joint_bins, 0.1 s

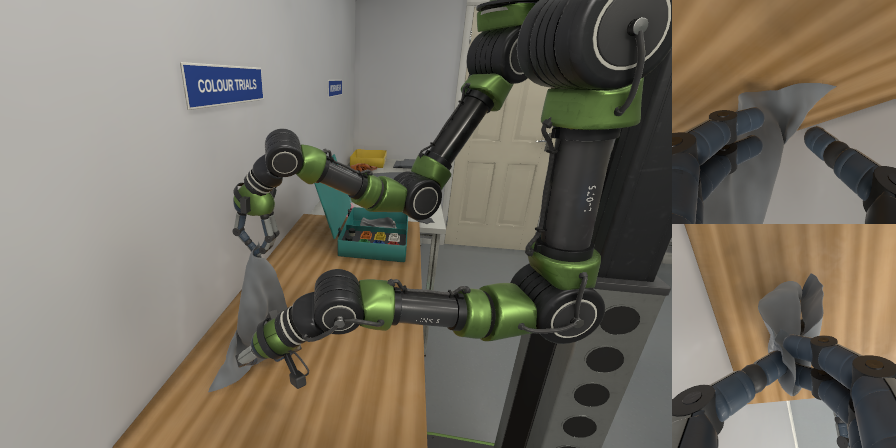R joints -34 29 90 -23 -83 -147, 604 76 1139, 4 2 -100, -100 6 -4, 0, tips 0 -5 141, 12 8 144, -12 7 144. L joints 15 -13 112 7 -45 -140, 521 255 1008, 45 -42 -79, 72 69 4, 29, tips 0 24 145, 12 -23 147, -12 -23 146. Torso joints 799. Base. Camera 283 736 1494, 19 -90 -38, -98 -20 0

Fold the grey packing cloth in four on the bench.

129 129 133 128 122 126 0 128 128 128 128 128 128 128 128 128 129 126 128 138 130 122 60 128 128 128 128 128 128 128 128 128 128 128 128 128
